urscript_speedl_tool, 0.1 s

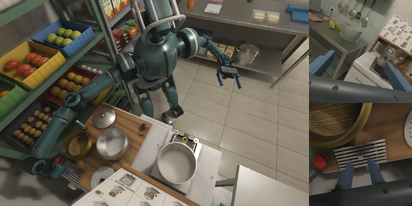R -521 783 92, 1 100 4, 91 1 -42, 32. L 414 655 523, -3 7 -100, -97 -25 1, 110. Base. Camera 863, -5 84 53, 100 6 0

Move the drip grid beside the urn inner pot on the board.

speedl(in_tool([0.007, 0.008, 0.076, 0.00, 0.00, 0.04]), a=5) # right
rq_move(181) # right
speedl(in_tool([0.000, 0.000, 0.000, 0.00, 0.00, 0.00]), a=5) # left
rq_move(0) # left
set_base([0.000, 0.000, 0.00])
